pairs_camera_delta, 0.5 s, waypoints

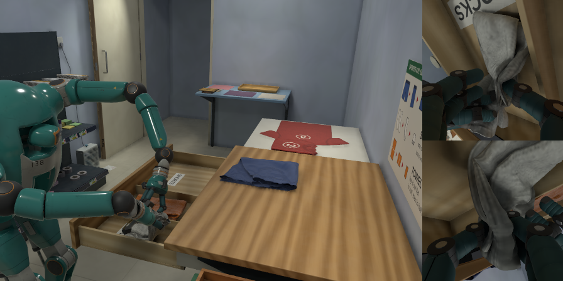R -184 283 1189, 31 43 85, -70 -49 51, 0, tips 0 -7 146, 12 4 147, -12 6 147. L -217 272 1237, -15 91 -40, 60 40 69, 22, tips 0 20 145, 12 -19 146, -12 -19 146. Base. Camera 1476, 3 -94 -33

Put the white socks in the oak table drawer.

R: position x=+0 y=+0 z=+0 thumb thumb_x=+0 thumb_y=+27 thumb_z=-16 index index_x=+0 index_y=-23 index_z=-12 middle middle_x=+0 middle_y=-22 middle_z=-12 | L: position x=-3 y=-91 z=+27 rotation rx=+0.8 ry=-10.0 rz=+4.8 grip=-1 thumb thumb_x=+0 thumb_y=+1 thumb_z=+0 index index_x=+0 index_y=-1 index_z=+0 middle middle_x=+0 middle_y=-1 middle_z=+0 | base forward=+0 left=+0 turn_left=+0.0
